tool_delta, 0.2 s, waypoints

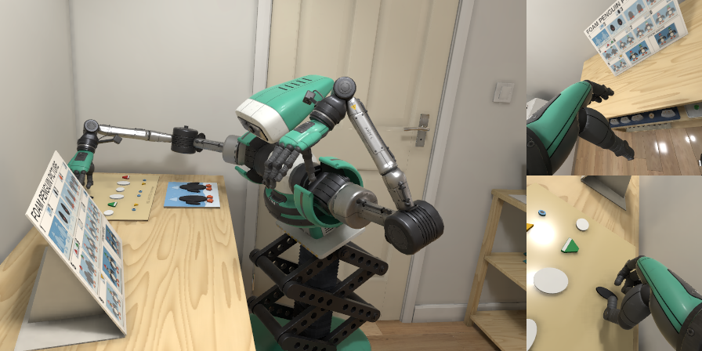R -572 533 1411, 1 100 0, -5 0 -100, 11, tips 17 29 106, 17 65 108, 7 43 74, -10 41 66, -21 39 60. L 80 289 929, -1 100 0, 88 1 47, 96, tips 15 12 123, 21 -106 124, 4 -106 125, -13 -107 122, -28 -104 102. Base. Camera 561, 2 29 96, 100 -7 0

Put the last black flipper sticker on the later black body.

R499499516499500500501t500500500i500500500m500500499r500500499l500500499 L499501500500500500500
